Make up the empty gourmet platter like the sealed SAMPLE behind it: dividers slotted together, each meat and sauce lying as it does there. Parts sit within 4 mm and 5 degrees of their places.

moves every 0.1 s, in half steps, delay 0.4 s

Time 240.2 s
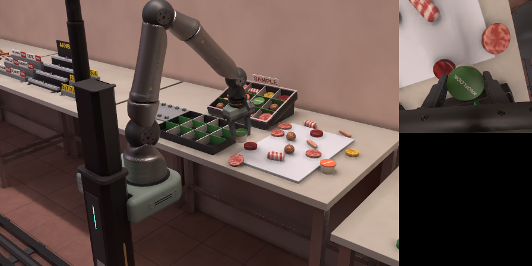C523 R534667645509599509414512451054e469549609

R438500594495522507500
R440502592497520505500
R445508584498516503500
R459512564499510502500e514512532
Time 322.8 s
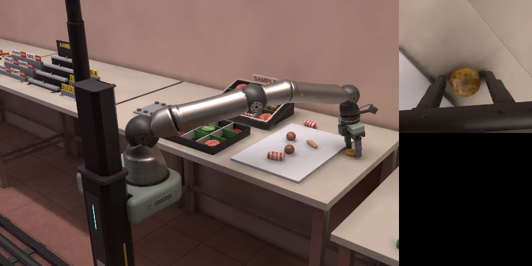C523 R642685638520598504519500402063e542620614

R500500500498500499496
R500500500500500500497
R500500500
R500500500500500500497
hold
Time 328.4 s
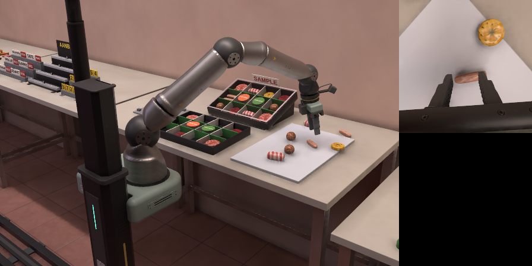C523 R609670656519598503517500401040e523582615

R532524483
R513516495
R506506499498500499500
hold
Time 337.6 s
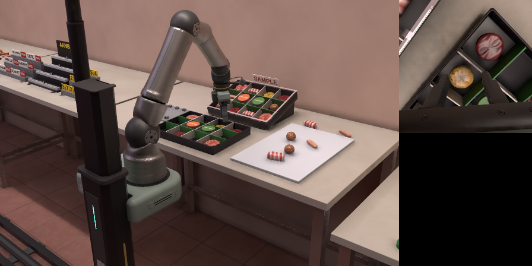C523 R526671700507600500510500401052e489561633

R608502444500486503500
R608502444498486503500
R608502444498486503500e560542474
R603506448500488503500
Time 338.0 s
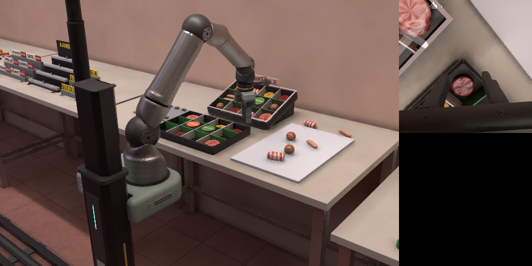C523 R549669689504600500520499402052e499564627

R594510451502492501500
R568516467500494500500
R538522481
R516518492
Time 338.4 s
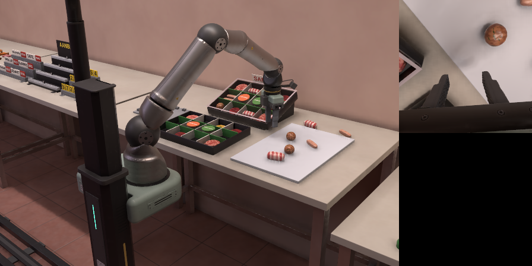C523 R573670676501600500530500405052e512572622

R504508498
hold
hold
R499500502500498500500
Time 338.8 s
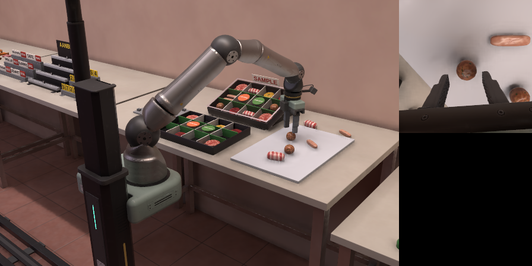C523 R588673668500600500535500406052e520580619

R499504502500488500500
R499508504500480500500
R499510502500486500500
R499508502
R500508500
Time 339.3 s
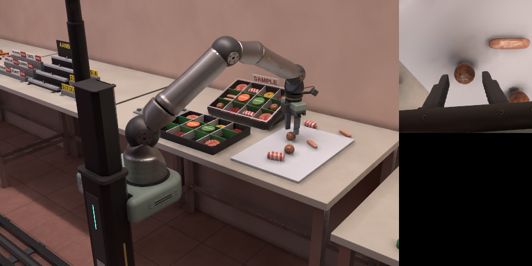C523 R588674668500600500535500406052e521581619

R500508500
R500510500
R500510500
R500512500
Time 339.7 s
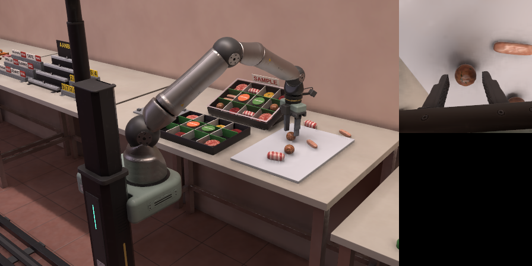C523 R588676669500600500544500410052e522581619

R500510500
R500510500
R500512500
R500512500
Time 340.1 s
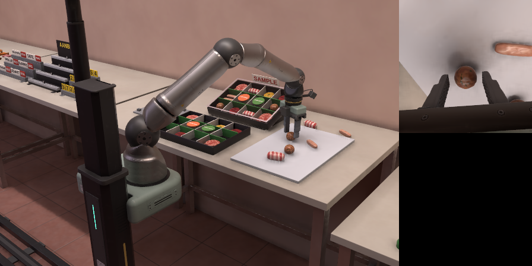C523 R588678669500600500544500410052e522582619

R500510500
hold
hold
R500498500500500500497
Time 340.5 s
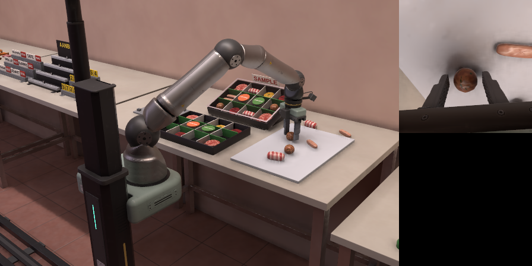C523 R588680669500600500544500410052e523583619

R500500500500500500496
hold
R500500500500500500497
hold
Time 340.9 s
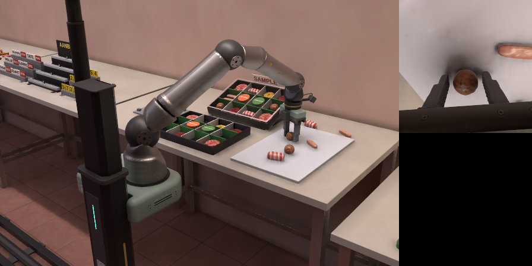C523 R588682669500600500544500410052e523584620

R500500500500500500497
hold
R500500500500500500497
hold
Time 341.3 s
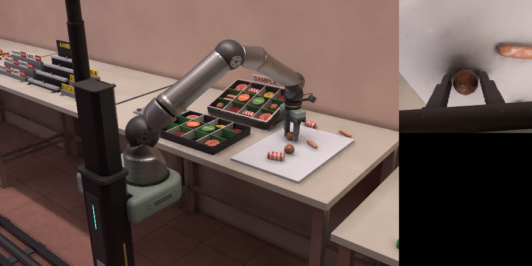C523 R588682669500600500544500410045e523584620

R500500500500500500497
hold
R500500500500500500497
hold
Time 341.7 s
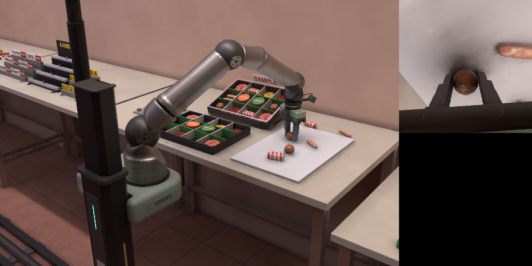C523 R588682669500600500544500410039e523584620

hold
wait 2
R500500500500500500497
R500490500500500500496
R500476500500500500509
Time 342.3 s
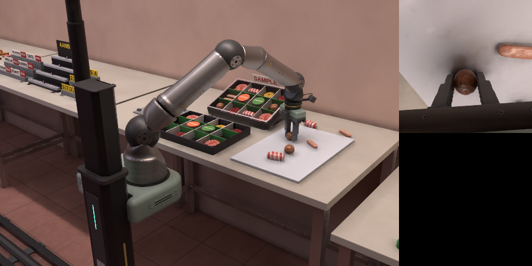C523 R588682669500600500544500410034e523584620

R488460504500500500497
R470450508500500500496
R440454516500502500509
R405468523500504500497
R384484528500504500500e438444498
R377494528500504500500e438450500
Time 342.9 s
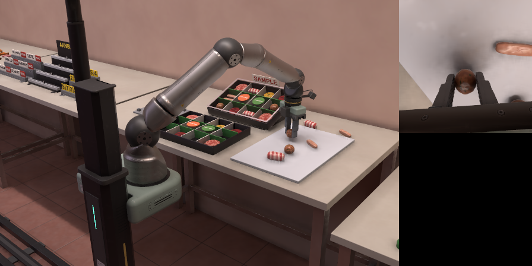C523 R587677669500600500544500410033e521581619

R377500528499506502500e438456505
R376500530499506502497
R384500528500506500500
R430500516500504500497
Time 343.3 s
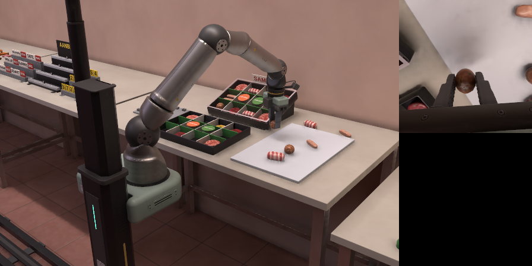C523 R569670674501600500542500409030e509569619

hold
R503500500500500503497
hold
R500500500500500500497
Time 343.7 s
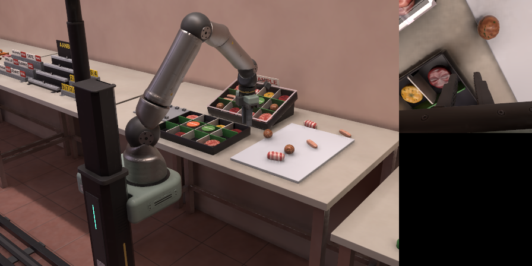C523 R542670680501600500538500407026e495561620

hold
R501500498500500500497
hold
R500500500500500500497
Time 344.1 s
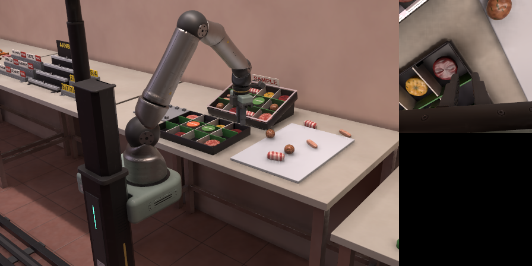C523 R539669681500600500537500407020e494560621

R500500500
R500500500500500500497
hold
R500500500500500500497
